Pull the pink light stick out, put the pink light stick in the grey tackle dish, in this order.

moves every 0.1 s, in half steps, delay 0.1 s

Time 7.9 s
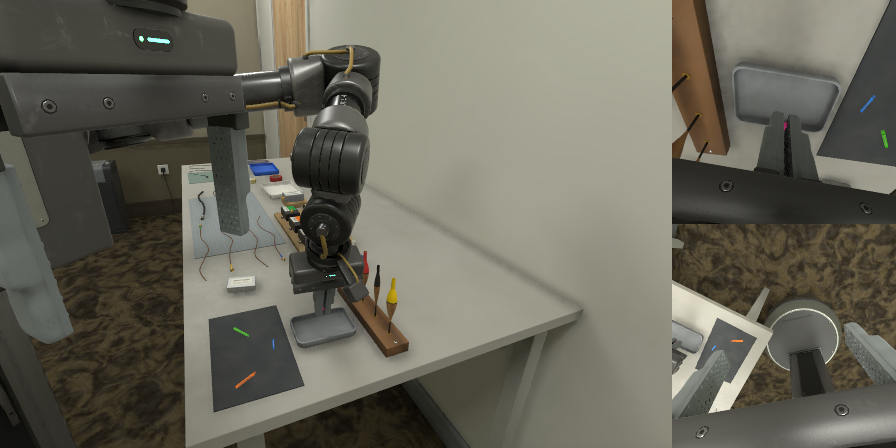C523 R476526294500600500458500409110e414435269 L495595376492596526404500470003e505502410

L498500499
L498502499
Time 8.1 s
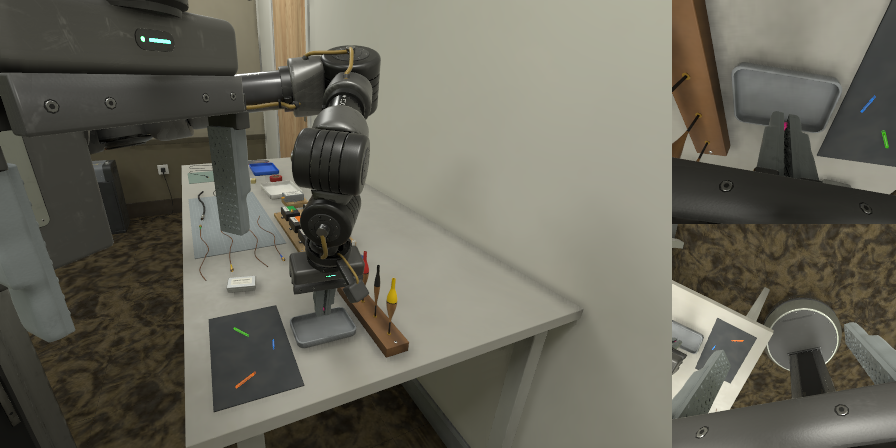C523 R476526295500600500458500409110e414435269 L495595376492596526404500470003e505502410

L497516496e502496486
L495528496e504496478
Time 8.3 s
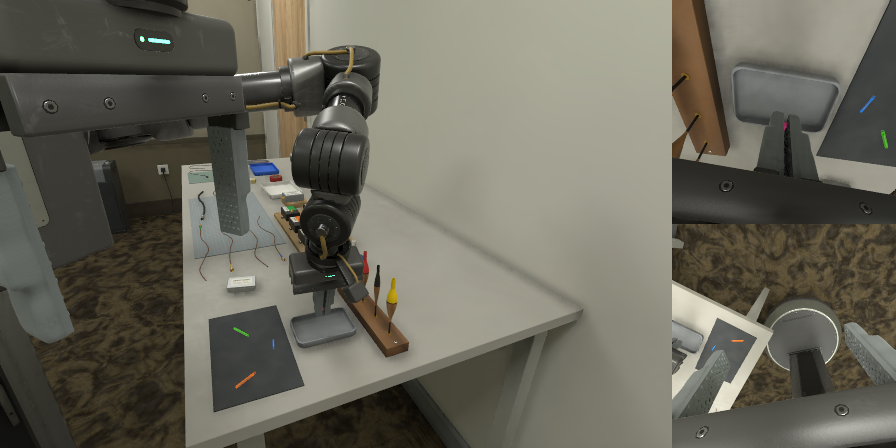C523 R476526294500600500458500409110e414435269 L494596376492596526404500470003e505502410

L497532496e505496480
L499528497e503504484
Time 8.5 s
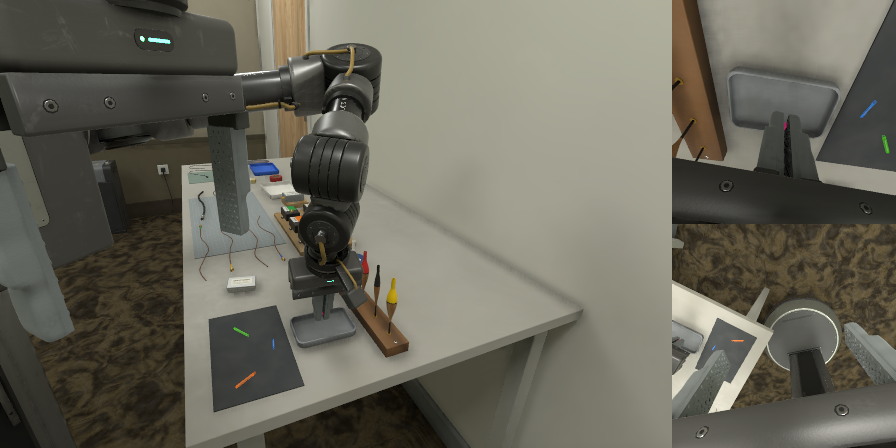C523 R476526294500600500458500409110e414435269 L494598376492596526404500470003e506501408

L500522500e502502490
L497516501500500500517e501500487
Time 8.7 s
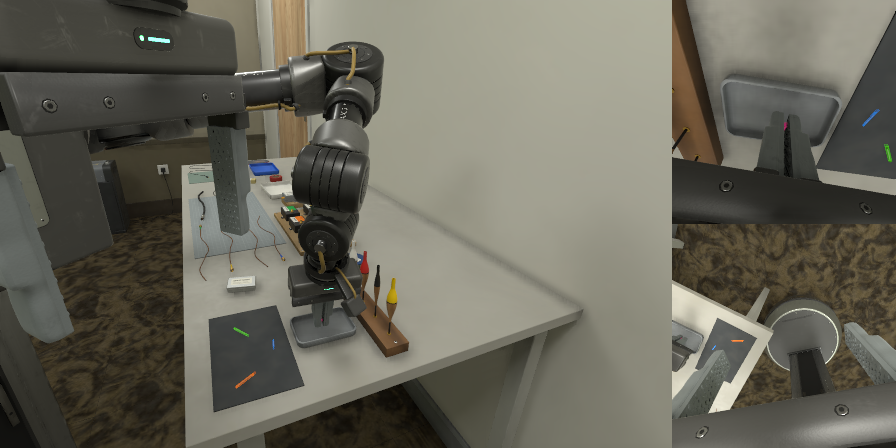C523 R476526294500600500458500409110e414435269 L494601375492596526404500470003e506501406

hold
hold
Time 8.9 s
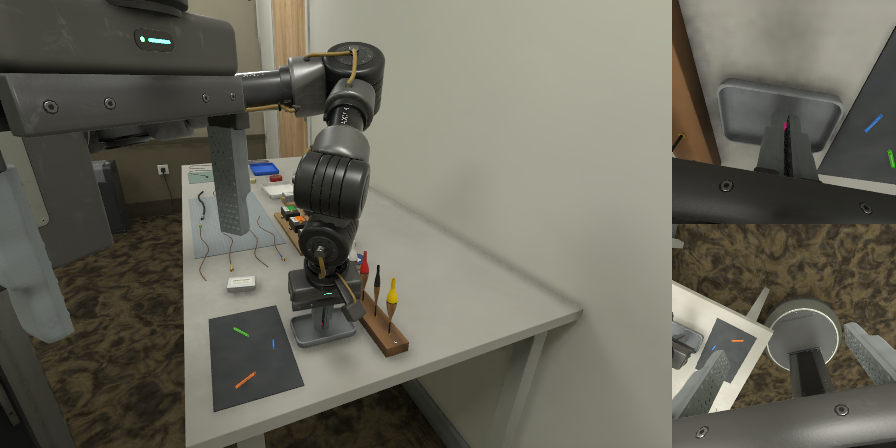C523 R476526294500600500458500409110e414435269 L494603376492596526404500470003e506501405

hold
L500494500
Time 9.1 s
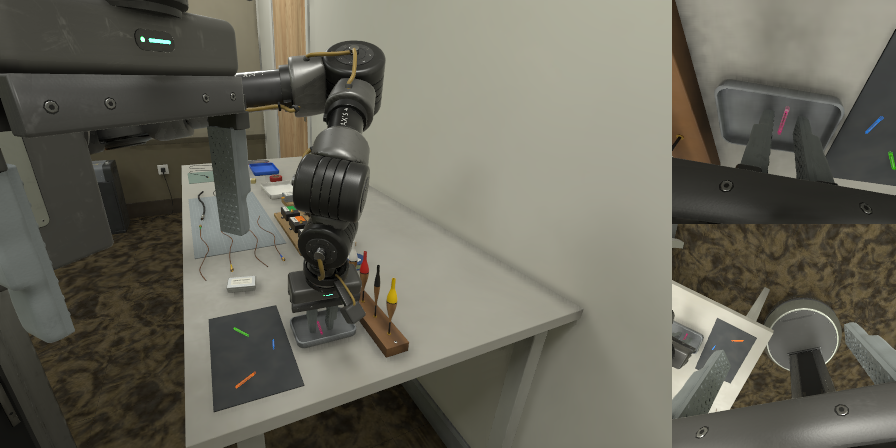C523 R476526294500600500458500409110e414435269 L494603375492596526404500470020e506501405

L500480500
L500458500500500500516
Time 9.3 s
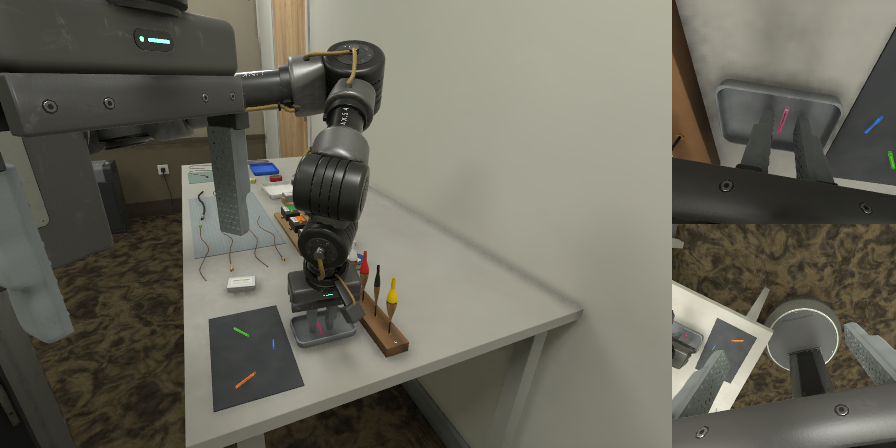C523 R476526294500600500458500409110e414435269 L494603375492596526404500470020e506501405

L500430500e488444512
L500410500500500500528e481414509
